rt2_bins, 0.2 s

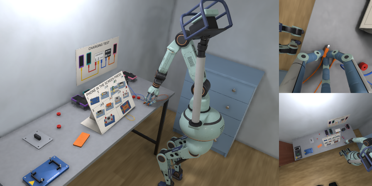R 315 91 22, 11 26 -96, 98 -16 7, 7, tips 0 -13 147, 8 7 145, -9 7 146. Base. Camera -390 1551 1072, 41 -75 -51, -84 -54 11

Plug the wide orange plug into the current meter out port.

0 128 127 134 128 128 128 255 128 128 128 128 128 128 128 128 128 128 128 128
